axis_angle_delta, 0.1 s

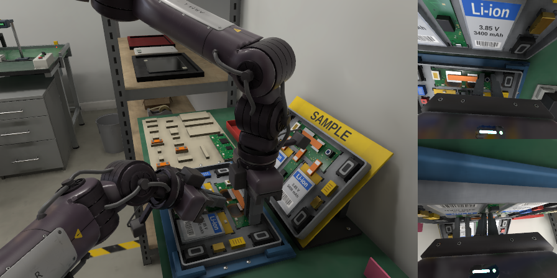R 498 58 17, 78 26 -57, -30 95 2, 3. L 549 2 15, 0 0 -100, 0 -100 0, 13. Base. Camera 358 -368 399, 24 85 -47, 96 -28 0

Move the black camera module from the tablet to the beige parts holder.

right position: -0.5 -0.5 -2.3; rotation: -0.61 0.79 0.05 3.5; gripper: 0.6
left position: 0.1 0.0 0.4; rotation: 0.71 0.70 0.08 0.1; gripper: 0.0
base: 0.0 0.0 0.0
